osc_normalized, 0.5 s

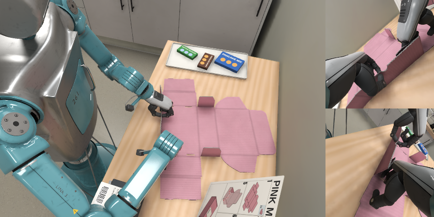R 427 -148 17, -5 -26 -96, 16 95 -27, 28, tips 16 17 106, 16 77 108, 6 44 75. L 416 19 57, 1 0 -100, -100 6 -1, 0, tips 18 -36 105, 20 -51 106, 6 -44 64. Base. Camera 419 -512 848, 0 58 -81, 100 0 0

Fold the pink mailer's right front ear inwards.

[-0.048, 0.036, -0.005, 0.000, 0.000, 0.000, 0.41, 0.000, 0.000, 0.000, 0.000, 0.000, 0.000, 0.000, 0.000, 0.000, -0.003, 0.001, -0.002, 0.000, 0.000, 0.000, 1.00, 0.000, 0.000, 0.000, 0.000, 0.000, 0.000, 0.000, -0.006, -0.010, 0.000, 0.000, 0.000]
